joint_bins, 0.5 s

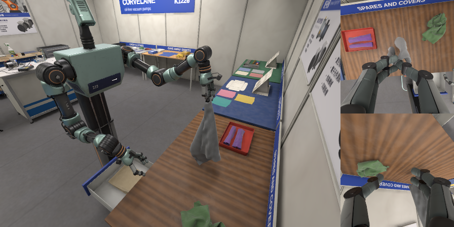R joints -2 1 105 23 -72 -126, 527 -158 1022, 51 36 -78, -58 82 0, 59, tips 0 -39 146, 12 38 147, -12 37 147. L joints 67 -2 61 -2 -113 83, 709 220 1326, 26 0 -97, -13 -99 -4, 0, tips 0 6 144, 12 -6 146, -12 -5 145. Torso joints 934. Base. Camera 950 -513 1716, -47 69 -55, 83 56 -2

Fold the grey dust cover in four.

128 129 128 128 128 129 120 128 128 128 128 128 128 128 128 128 122 152 134 144 130 116 0 128 128 128 128 128 128 128 128 128 128 128 128 128
